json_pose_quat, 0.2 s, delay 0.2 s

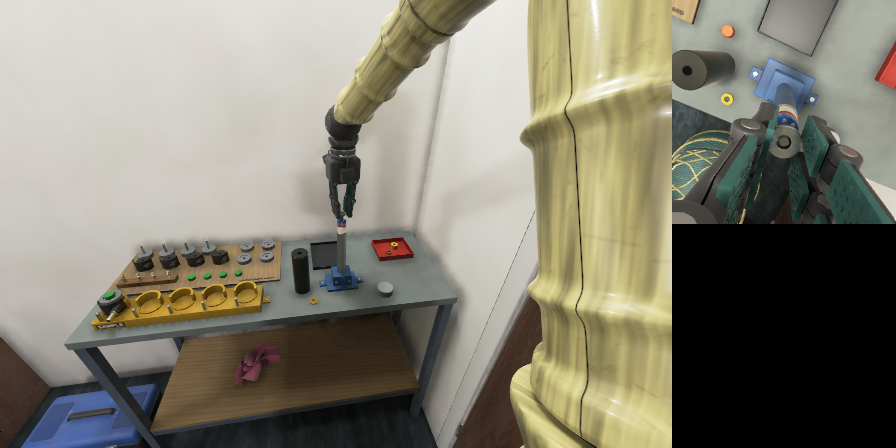R 731 -330 275, 1 0 -100, -15 -99 0, 21. Head -25 31. Camera 132 -38 618, 78 -36 -51, -42 -91 0
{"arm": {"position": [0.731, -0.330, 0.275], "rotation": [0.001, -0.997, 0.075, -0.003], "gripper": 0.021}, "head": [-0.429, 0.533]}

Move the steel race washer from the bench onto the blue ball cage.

{"arm": {"position": [0.731, -0.330, 0.271], "rotation": [0.002, -0.997, 0.074, -0.003], "gripper": 0.013}}
